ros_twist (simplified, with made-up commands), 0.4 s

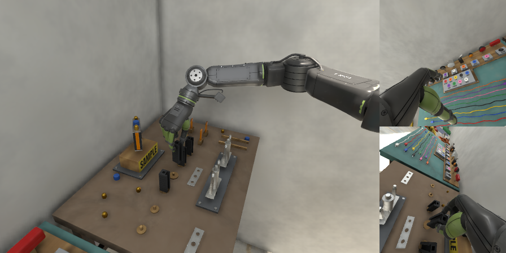R 508 -416 130, 0 0 -100, 53 85 0, 9, tips 15 29 124, 17 62 125, 6 44 65, -10 41 58, -21 40 53. L 511 320 382, 0 0 -100, -100 0 0, 96, tips 15 12 123, 21 -106 124, 4 -106 125, -13 -107 122, -28 -104 102. Base. Camera 401 137 547, 11 -85 -52, -99 -14 3

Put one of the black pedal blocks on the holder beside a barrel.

right_twist: {linear: {x: -0.065, y: -0.020, z: 0.084}, angular: {x: 0.02, y: 0.01, z: -0.72}}
right_gripper: {position: 0.000}
right_thumb: {thumb_x: 0.002, thumb_y: 0.001, thumb_z: 0.001}
right_index: {index_x: 0.000, index_y: 0.000, index_z: 0.000}
right_middle: {middle_x: 0.000, middle_y: 0.003, middle_z: -0.005}
right_ring: {ring_x: -0.002, ring_y: 0.002, ring_z: -0.002}
right_little: {little_x: -0.001, little_y: 0.001, little_z: -0.003}
left_twist: {linear: {x: 0.000, y: 0.000, z: 0.000}, angular: {x: 0.00, y: 0.00, z: 0.00}}
left_gripper: {position: 0.096}
left_thumb: {thumb_x: 0.000, thumb_y: 0.000, thumb_z: 0.000}
left_index: {index_x: 0.000, index_y: 0.000, index_z: 0.000}
left_middle: {middle_x: 0.000, middle_y: 0.000, middle_z: 0.000}
left_ring: {ring_x: 0.000, ring_y: 0.000, ring_z: 0.000}
left_little: {little_x: 0.000, little_y: 0.000, little_z: 0.000}
cmd_vel: {linear: {x: 0.000, y: 0.000}, angular: {z: 0.000}}
